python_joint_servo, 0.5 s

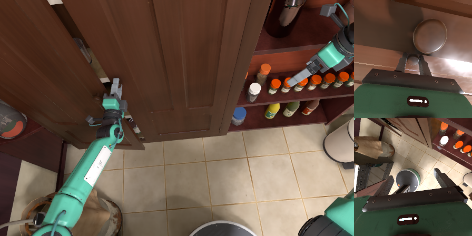R joints 153 89 -111 102 -67 109 -161, 424 -529 1289, 27 29 -92, 10 -96 -27, 110. L joints 97 6 -121 63 -41 -25 -116, 867 -111 1120, 78 -63 -1, 0 -1 100, 32. Torso joints 662. Camera 302 -37 1876, 37 -20 -91, -61 -79 -8
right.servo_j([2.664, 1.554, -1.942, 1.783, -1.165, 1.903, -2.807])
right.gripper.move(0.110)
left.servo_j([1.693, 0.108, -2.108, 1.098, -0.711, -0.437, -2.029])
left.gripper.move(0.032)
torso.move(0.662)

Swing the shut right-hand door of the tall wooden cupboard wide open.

right.servo_j([2.665, 1.553, -1.940, 1.786, -1.163, 1.904, -2.804])
left.servo_j([1.704, 0.138, -2.109, 1.156, -0.709, -0.462, -2.040])
left.gripper.move(0.000)
